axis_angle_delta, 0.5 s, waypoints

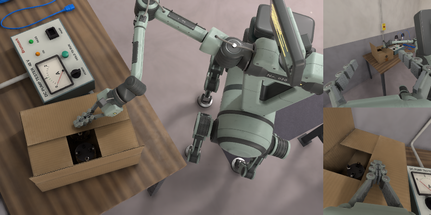R 460 -660 167, 54 -64 -54, -76 -65 0, 0. L 383 113 442, 18 -98 -7, -98 -19 9, 116. Camera 873 -419 1481, -39 1 -92, -25 96 12

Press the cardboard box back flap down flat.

right position: 4.2 2.8 7.5; rotation: 0.62 0.49 0.61 2.3
left position: 0.0 0.0 0.0
